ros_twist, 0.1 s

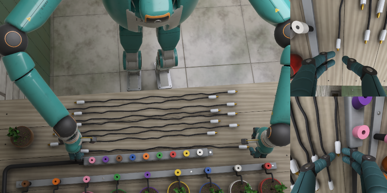R 567 -318 20, 22 -1 -97, 97 -5 22, 15, tips 0 -16 145, 12 16 146, -12 16 146. L 600 336 61, 1 1 -100, -100 6 -1, 16, tips 0 17 145, 12 -16 147, -12 -16 147. Base. Camera 707 -79 1221, -27 2 -96, 8 100 0

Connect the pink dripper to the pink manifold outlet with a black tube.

right_twist: {linear: {x: -0.051, y: 0.007, z: -0.004}, angular: {x: 0.00, y: 0.00, z: 0.00}}
right_gripper: {position: 0.016}
right_thumb: {thumb_x: 0.000, thumb_y: 0.000, thumb_z: 0.000}
right_index: {index_x: 0.000, index_y: 0.000, index_z: 0.000}
right_middle: {middle_x: 0.000, middle_y: 0.000, middle_z: 0.000}
left_twist: {linear: {x: 0.014, y: -0.071, z: -0.037}, angular: {x: 0.00, y: 0.00, z: 0.00}}
left_gripper: {position: 0.016}
left_thumb: {thumb_x: 0.000, thumb_y: 0.000, thumb_z: 0.000}
left_index: {index_x: 0.000, index_y: 0.000, index_z: 0.000}
left_middle: {middle_x: 0.000, middle_y: 0.000, middle_z: 0.000}
cmd_vel: {linear: {x: 0.000, y: 0.000}, angular: {z: 0.00}}
